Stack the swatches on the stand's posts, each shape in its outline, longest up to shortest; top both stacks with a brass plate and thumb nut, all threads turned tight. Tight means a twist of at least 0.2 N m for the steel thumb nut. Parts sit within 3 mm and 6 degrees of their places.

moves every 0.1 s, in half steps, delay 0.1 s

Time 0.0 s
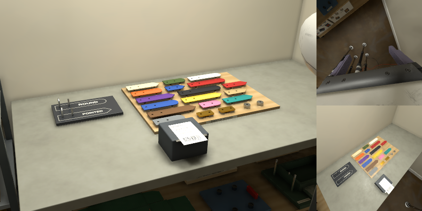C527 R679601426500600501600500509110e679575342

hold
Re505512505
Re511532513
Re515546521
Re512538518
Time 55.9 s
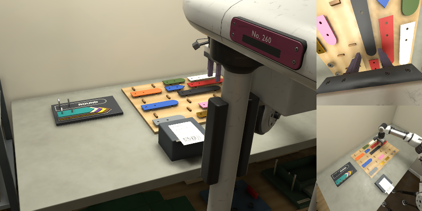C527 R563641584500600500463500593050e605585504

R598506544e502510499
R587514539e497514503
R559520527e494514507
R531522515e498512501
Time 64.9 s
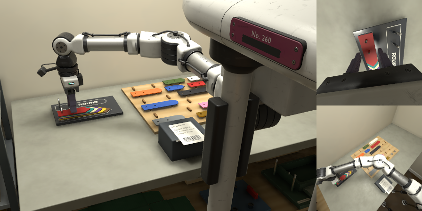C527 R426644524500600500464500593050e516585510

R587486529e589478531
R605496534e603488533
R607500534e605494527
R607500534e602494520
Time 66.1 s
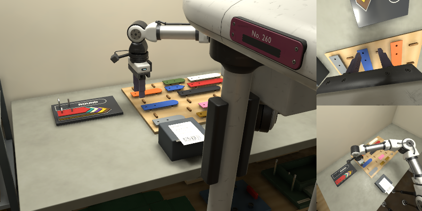C527 R488641544500600500464500593050e576581516

R606500536e580500475
R606500536e577502472
R606500536e571500470
R605500534e567502469
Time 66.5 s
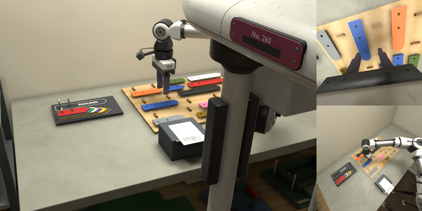C527 R510641552500600500464500593050e593581510

R605500534e565506466
R605500534e559506467
R606500536e553504467
R606500536500500500500e549502466
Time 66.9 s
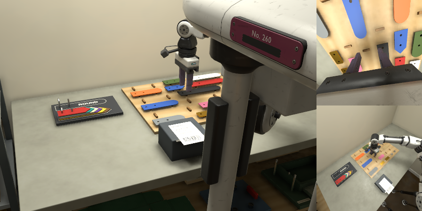C527 R532641559500600500464500593050e605582503

R606502536e545502467
R606500536
R604500535
R605500534e530506475
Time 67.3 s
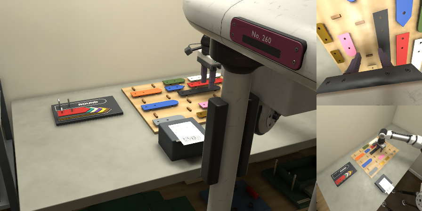C527 R554641566500600500464500593050e614584497

R605502534e525504478
R597506531e519506483
R584514528500498500500e513510489
R557520520
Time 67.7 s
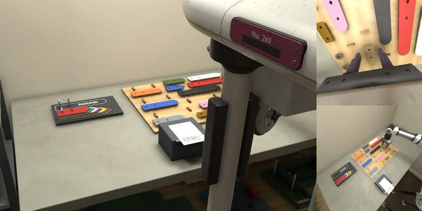C527 R575642573500600500464500593050e618585493

R530522511
R510514503
R502506501
hold
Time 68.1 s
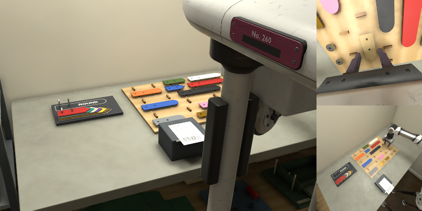C527 R581646575500600500463500593050e619587493

hold
R500512500
R500522500
R500530500
R499530502
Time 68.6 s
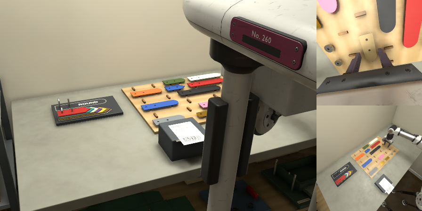C527 R581649575500600500463500593050e619589493

R498522501
R498512499
R500504500
hold
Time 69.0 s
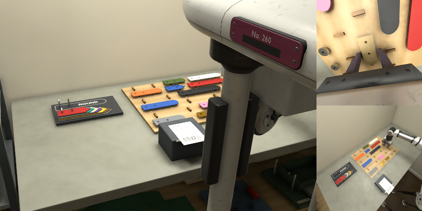C527 R581653575500600500463500593050e619591493

R500500500500500500480
hold
R500500500
hold
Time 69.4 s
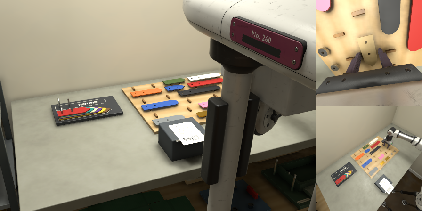C527 R581653575500600500463500593040e619591493

hold
hold
R500498500
R500488500
R498472499
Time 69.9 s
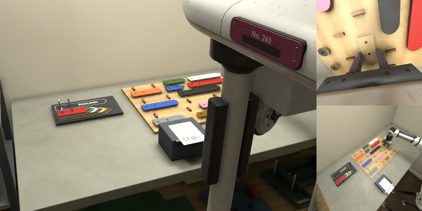C527 R581652575500600500463500593039e619591493

R488452497e496470501
R474442491e494462500
R445456480e490472506
R420478473e487484509
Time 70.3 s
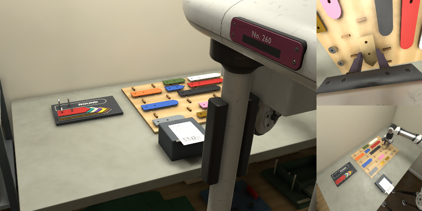C527 R575642573500600500463500593039e618585493

R401494468e478492521
R393498466e476492520
R390500463e467494528
R392500463e462496531
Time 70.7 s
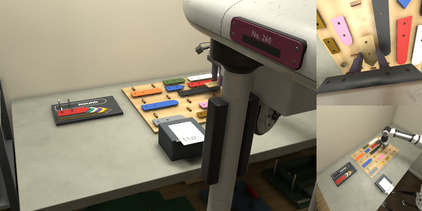C527 R554641566500600500463500593039e613583497

R392500463e460496530
R392500463e453498535
R392500463500500500500e449498535
R391500465e442494536
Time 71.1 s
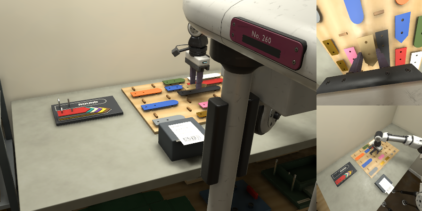C527 R531641558500600500463500593039e603582504

R391500465e438494535
R391500465e432498535
R392500463e431500532
R392500463e423494530
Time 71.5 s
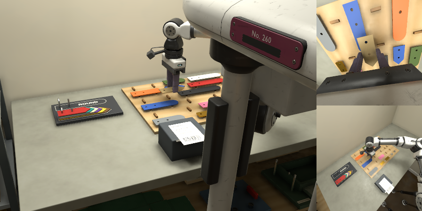C527 R508641551500600500463500593039e590581511

R392500463
R391500465
R389500465e413502521
R389500465e404494517
